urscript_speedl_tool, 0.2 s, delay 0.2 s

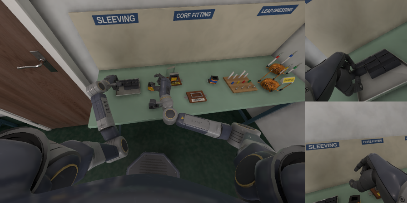R 8 439 428, -54 37 75, 45 -62 64, 16, tips 15 25 125, 15 68 125, 7 44 74, -10 40 66, -21 39 60. L -244 569 504, 17 94 29, 13 27 -95, 12, tips 18 -27 107, 17 -65 108, 6 -44 68, -10 -41 60, -22 -41 54. Base. Head 4 57. Camera 1424, 0 84 54, 100 0 0

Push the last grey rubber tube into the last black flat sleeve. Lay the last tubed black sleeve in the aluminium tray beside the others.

speedl(in_tool([0.000, 0.000, 0.000, 0.00, 0.00, 0.00]), a=5) # right
rq_move(212) # right
set_thumb([0.000, 0.000, 0.000]) # right
set_index([0.000, 0.000, 0.000]) # right
set_middle([0.000, 0.000, 0.000]) # right
set_ring([0.000, 0.000, 0.000]) # right
set_little([0.000, 0.000, 0.000]) # right
speedl(in_tool([-0.018, 0.007, 0.066, 0.00, 0.00, 0.00]), a=5) # left
rq_move(229) # left
set_thumb([0.000, 0.000, 0.000]) # left
set_index([0.000, 0.000, 0.000]) # left
set_middle([0.000, 0.000, 0.000]) # left
set_ring([0.000, 0.000, 0.000]) # left
set_little([0.000, 0.000, 0.000]) # left
set_base([0.000, 0.000, 0.00])
set_head([0.00, 0.00])
